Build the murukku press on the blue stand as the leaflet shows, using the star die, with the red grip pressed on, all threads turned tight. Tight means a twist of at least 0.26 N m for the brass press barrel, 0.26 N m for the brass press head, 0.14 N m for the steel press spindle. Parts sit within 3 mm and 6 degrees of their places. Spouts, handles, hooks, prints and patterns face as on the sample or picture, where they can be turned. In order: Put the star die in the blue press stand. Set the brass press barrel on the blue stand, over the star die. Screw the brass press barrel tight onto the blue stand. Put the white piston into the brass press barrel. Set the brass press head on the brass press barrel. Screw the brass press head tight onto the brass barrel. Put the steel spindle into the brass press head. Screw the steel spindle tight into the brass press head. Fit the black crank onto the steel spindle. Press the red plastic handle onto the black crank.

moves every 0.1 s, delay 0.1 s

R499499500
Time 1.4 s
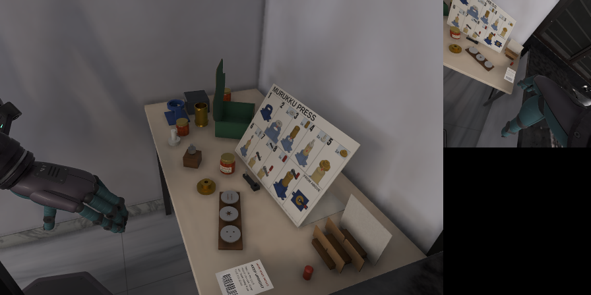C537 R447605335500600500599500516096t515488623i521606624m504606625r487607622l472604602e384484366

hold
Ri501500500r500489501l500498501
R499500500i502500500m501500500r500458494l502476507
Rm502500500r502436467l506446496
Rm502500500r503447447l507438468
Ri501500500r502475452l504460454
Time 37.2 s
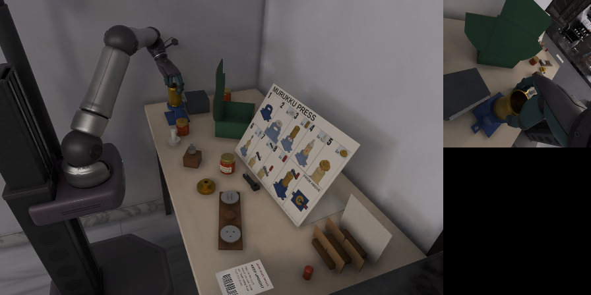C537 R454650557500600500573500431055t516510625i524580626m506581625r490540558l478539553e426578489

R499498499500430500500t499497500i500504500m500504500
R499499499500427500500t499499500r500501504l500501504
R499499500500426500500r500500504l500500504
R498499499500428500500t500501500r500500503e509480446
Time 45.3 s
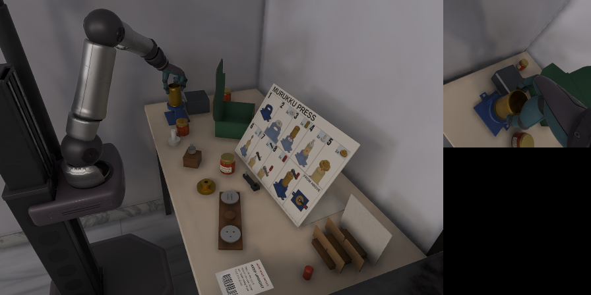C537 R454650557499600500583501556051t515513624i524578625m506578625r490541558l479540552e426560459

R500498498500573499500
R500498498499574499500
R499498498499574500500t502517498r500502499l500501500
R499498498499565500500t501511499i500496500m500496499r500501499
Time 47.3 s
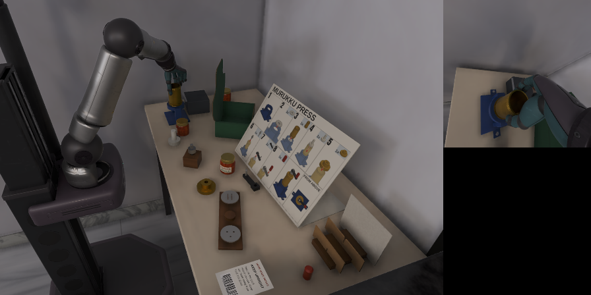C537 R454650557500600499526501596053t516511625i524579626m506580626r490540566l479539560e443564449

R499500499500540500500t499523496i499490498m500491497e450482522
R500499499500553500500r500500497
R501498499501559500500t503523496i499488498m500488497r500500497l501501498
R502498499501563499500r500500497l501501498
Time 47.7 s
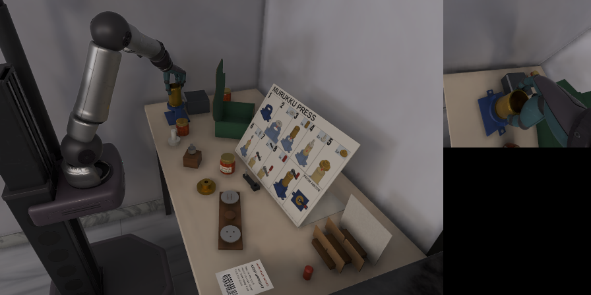C537 R453650557499600499558501582050t513514624i524579625m506579625r490540563l479539557e431560454

R502498498501567499500t504522496m500488498l501501498e485513544
R501498498500571498500i498489499r500500497l500500498
R501498498500573499500
R500498498499574499500t503521497i499491499m500491498r500501497l500500498
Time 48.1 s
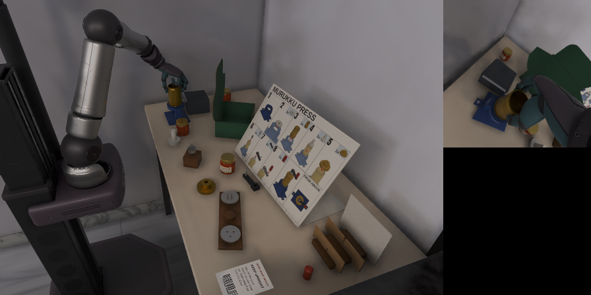C537 R454650557499600501598501517050t515513624i524578625m506578625r490540560l479540555e423563468

R500498498499574499500t503520497i499492499m500492498l500501498
R499498498499565499500t502512499i499495500m500495499r500500499l500500499e505540550
R499498498499542500500t500502500i500499500m500499500r500499501l500500501
R500497498499511500500t500498500i500501500m500501500
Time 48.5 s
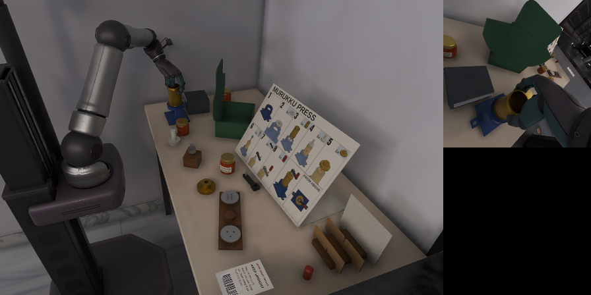C537 R454650557500600501583500444050t515513624i524578625m505578625r490541558l479541552e423575487

R500497498500475500500t500496500i500503500m500503500
R500497499500448500500t501495500i500506500m500506500r500500502l500500501
R499498499500433500500i500506500m501506500r500500503l500500502
R499499499500428500500t500499500m501504500r500500504e502466445
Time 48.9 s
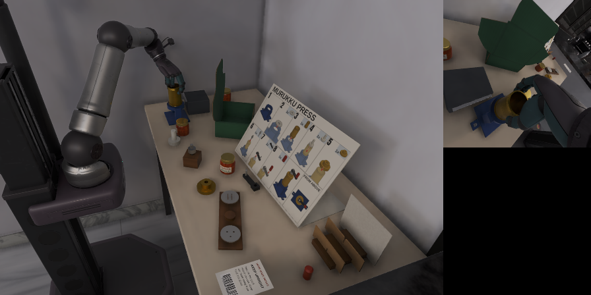C537 R454650557500600501579500439056t515510624i524580626m505581626r490540559l478541554e423572484

R499500499500427500500r500500504
R498500499500428500500t500501500r500501503l500500502
R498500499500431499500t500501500r500500502
R498499499501435499500t500505500i500495500m500495500r500500502l501499504
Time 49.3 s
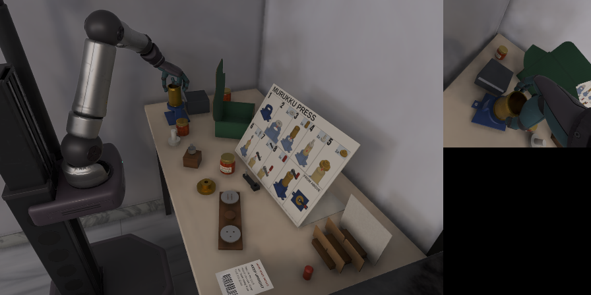C537 R454650557499600500595501530063t515508624i524585625m506586626r490540564l478541556e424562465

R498500499501440500500e532500465
R499499499501443500500t500505500m500495500
R500499499501450500500t500504500i500496500m500496500
R501498500502467500500t500504500m500497499
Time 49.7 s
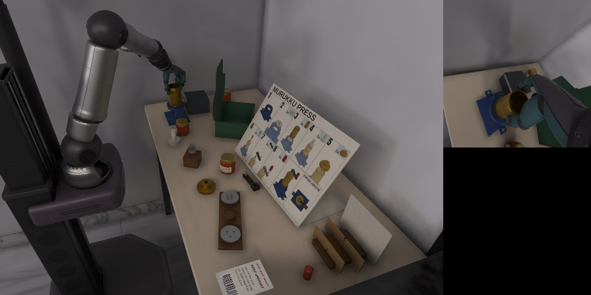C537 R453650557500600499550501587054t515512624i524581626m506581626r490540566l479540559e433560453

R501498500502484501500t500513498i499494499m500494498r500501498l500500498
Rt500521497i499491499m500491498r500500497
Rt500522496i499491499m500491498l500500497
Rt500524496i499489499m500489498r500500497
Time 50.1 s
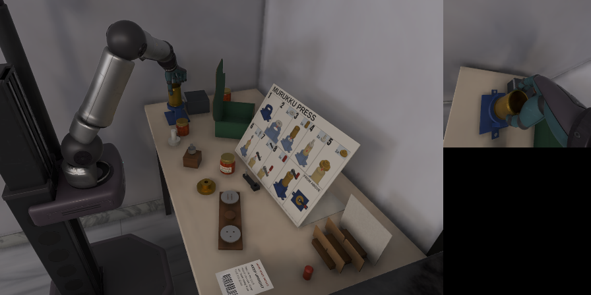C537 R453650557500600500522500597051t516513624i524578625m506579625r491540564l479540558e443565448

Rr500500497l501500498
Rt499523496l501501498
R500499499500505500500t499521497i499491499m500491498r500500497l501501498
R500500499500522500500t499519497i499492499m500492498l500500498
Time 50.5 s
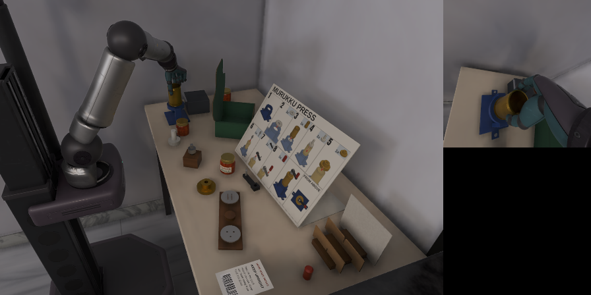C537 R453650558500600500522500597050t516513624i524578626m506578625r491540561l479540556e444565448

R500500499500540500500t499518498i499493499m500493499r499500497l500500498e449481522
R500499498500553500500t499517498r499501498l500500498
R501499498500558500500t500516498i499494499l500501498
R502499498500562499500t502515498r500501499
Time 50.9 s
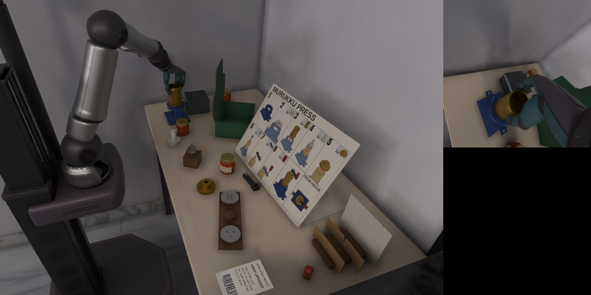C537 R453650558499600500557501582050t514513624i524578626m507579625r490540558l479540553e430560454

R502499498500566499500r500501499
R501499498500570499500r500501499l500501499e492520551
R500499498500572499500
R500499497500573499500
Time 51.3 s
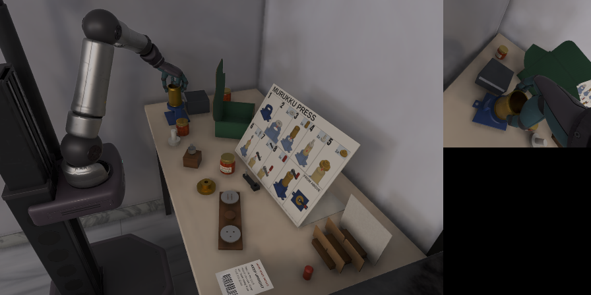C537 R454650557499600501600501508051t515512624i524578625m507578625r490542557l478542551e422562468

R499499497499574500500t501517498r500501499
R499499497499566500500t501511499i500496500m500496499
R499499498499544500500t500503500i500499500m500499500r499500500
R499498498500515500500t500498500i500502500m500502500r500499501
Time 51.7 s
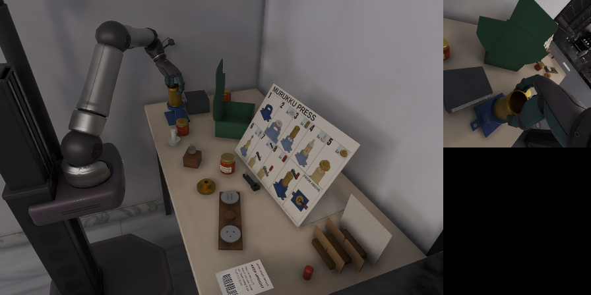C537 R454650557501600500573500431051t515512624i524578625m507579626r490542556l478542551e422574487

R500498498500481501500t500496500i500504500m500503500e501490487
R500498499500455501500t501495500i500507500m500507500r500500501l500499501
R500498499500439500500i500506500m500506500r500500503l501498503
R499498500500434500500m500503500r500499503l501497504
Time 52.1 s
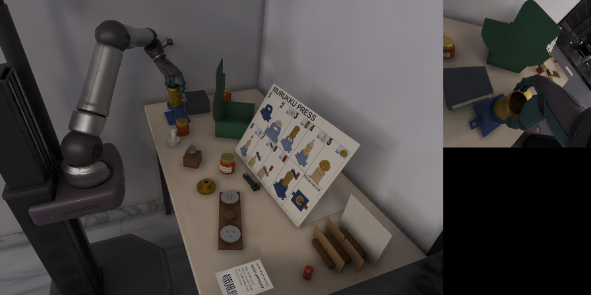C537 R454650557500600500587500450061t515507624i524583626m507584626r490541557l478541552e422573486

R498499500500433500500t500501500r500499507l501499505e503470448
R498499500500433500500
R498499500501433500500t500502500l500500502
R498499499501435500500t500505500i500495500m500495500r500500503l500499503
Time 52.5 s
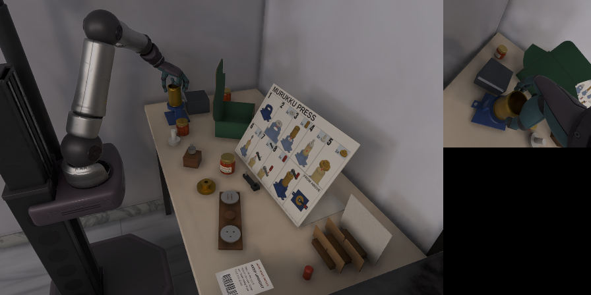C537 R454650557500600499596501528063t515507624i524585625m507585626r490540564l479540557e422563468

R498499499501439500500t500505500
R499499499501443500500t500505500m500495500e535502468
R500499500502458500500t500504500i500496500m500496500
R501499500502476500500t500504500i500499500m500499500
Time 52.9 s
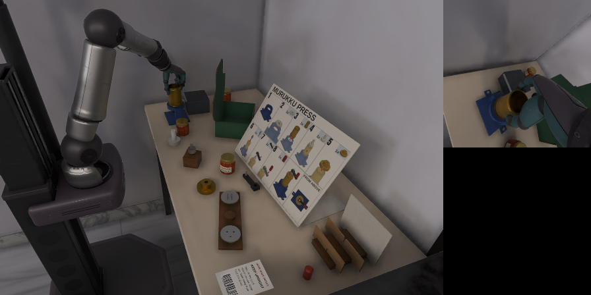C537 R453650557500600498559501580055t515512624i524581625m507581626r490540566l479539559e428559455

Rt500506500i499497500m500497499
Rt499515498i499494499m500494498r500500497l501501498
Rt500523496i499490498m499490497
Ri499491499r500500497l501500497
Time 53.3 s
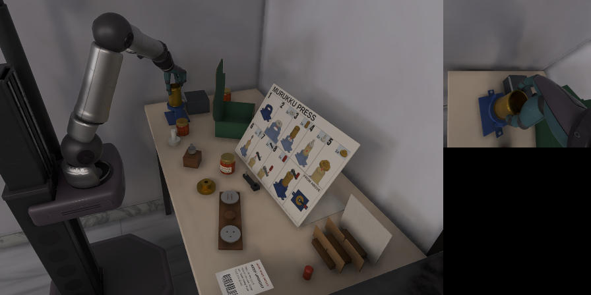C537 R454650557500600500541500591051t516513625i524579625m507579625r490540565l479539559e434561451

Rt500524496i499490499m500489498r500500497l500500497
Rt500524496i499489499m500488498r500500497
R500499499500508500500t502536491i499483497m500483496r500500497l500500498
R501499499500520500500t502540489i499481497m500481495r500500497l501501498
R500499499501529500500t503541488i498481496m499480494l501501498
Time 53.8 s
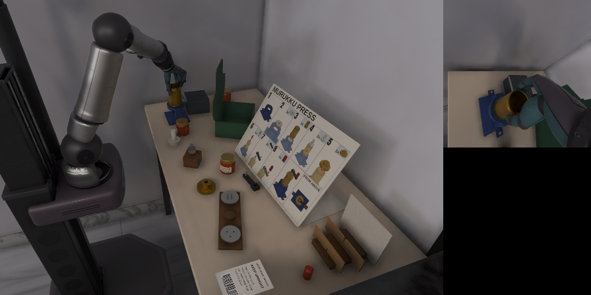C537 R454650557500600500542500591050t516513624i524578625m506578625r490540561l479539555e434561452

R501499499501531500500t504539488m499481494r500501497l500501498
R501499498500530500500t506537490i497484497m499482495l500500498
R502499498500530500500t507531493i497486498m500484496l500501498
R501499498500530499500t507526495i498489498m500487497r499501499
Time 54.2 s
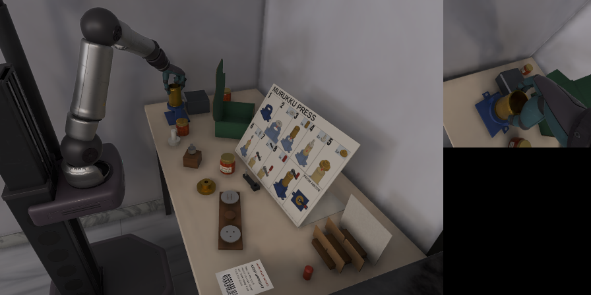C537 R453650558499600501568500574049t511514624i525577625m506578625r490541558l479540553e425559457

R501499498500530499500t508520497i498492499m499490498r499501499l500501499
R501499498500525500500t508515498i498495499m499492498
R501499498500519500500t509512499i497496499m499494499r500501499
R501499498500514500500t511512499r500502499
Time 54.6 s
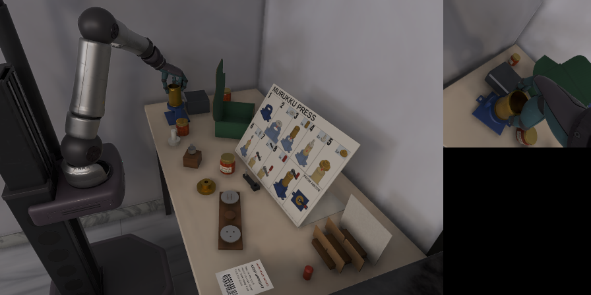C537 R454650558500600501589500546049t510513624i526577625m507579625r490542557l479541551e422560463

R499499500500512500500t512519498i498493499m499493499r500501500
R499499500500511500500t512529494i498488498m499489497l500500501
R498499501500510500500t513539490i498482497m499485496
R499499501500510500500t514538490
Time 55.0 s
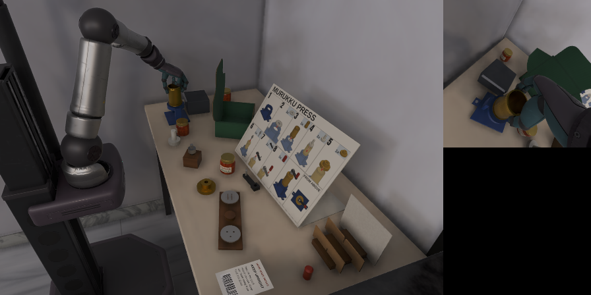C537 R454650557500600500596500529049t509513624i524578625m506576625r490543556l478541551e421561466

R499499501500510500500t516535492i497483497m500487496
R500499499500499500500t518532493i497485497m500488497l500500499
Rt520533493
Rt521533492
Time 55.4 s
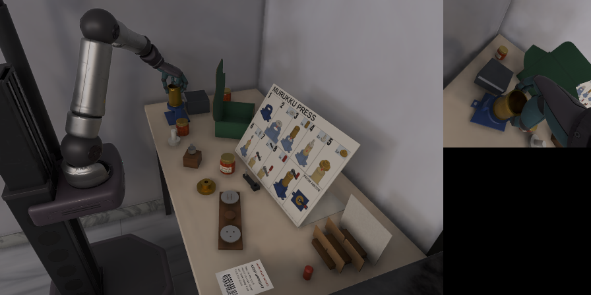C537 R454650557501600500598499522047t507514624i525577625m506576625r490543556l478542552e421562467

Rr500501499
hold
R500499499500500500500t519530493i496486497m499490497
Rt518529494
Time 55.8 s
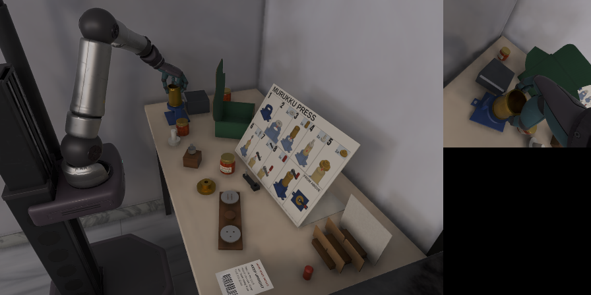C537 R454650556501600500597499526048t510514624i525577625m506575625r490543556l478542551e421561466

Rm499491498
hold
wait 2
Rt513523496i498489499m500495499
R499499502t505509500i499496500m500498500
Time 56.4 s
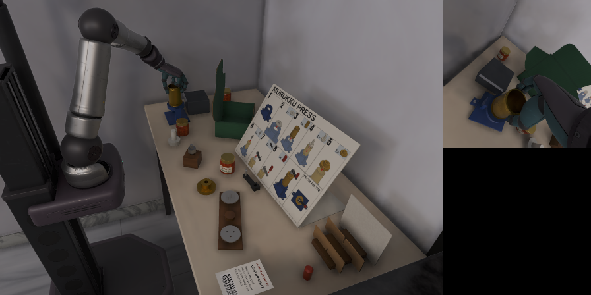C537 R455650556501600499596499527047t513513624i523578625m505574625r490543556l478542551e421561466

R498499503501502500500t500499500i500501500m500501500
Rt500497500i500503500m500503500
Rt501496500i500505500m500505500
Rt504491500i500511500m500514500r500499502l500499501
Rt505493500i501507500m501512500r500498506l501498505
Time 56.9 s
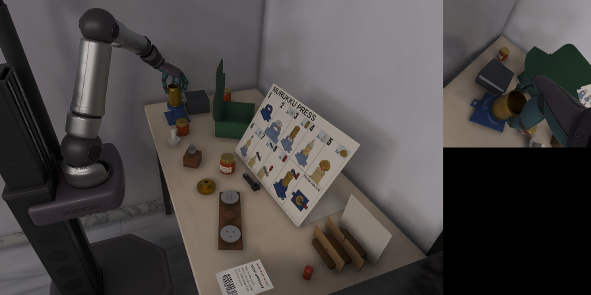C537 R454650557501600500597499525054t511509624i523580625m505577625r490543556l478542551e421561467

Rt503496500m501508500r500498504l501499504
Rt501501500r500498506l501499506
Rt500503500r500499505
R500498498r500499505l501499504
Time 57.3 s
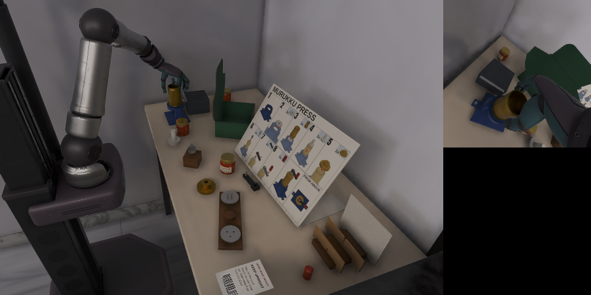C537 R454650557501600500597499525069t515503624i524587625m506588625r490541561l478540555e421561467

R500490498r500500502l500500502
R500479498t500505500i500495500m500495500r500500501
R500464495500501500500t500512500i500488500m500488500r500500501l500500501
R501455489500502500500t500512500i500488500m500488500
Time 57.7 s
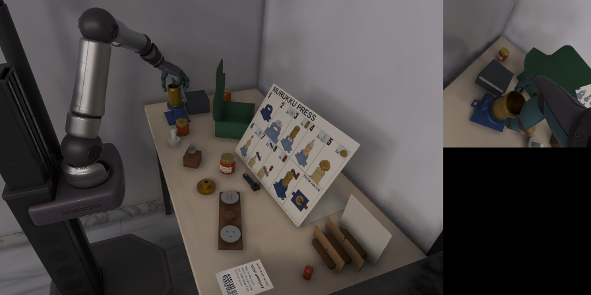C537 R454649557501600500597499525067t515506624i524587625m506588625r490540565l479539559e420561465

R503463473500504501500t500501500i500488500m500488500
R506481456500506501500t500507499i499497499m500497499r500500499l500500499
R506503445500506501500t500501500i500497500m500497500r499500500l501500500
R505519442t500504500i500498500m500498500r499500500
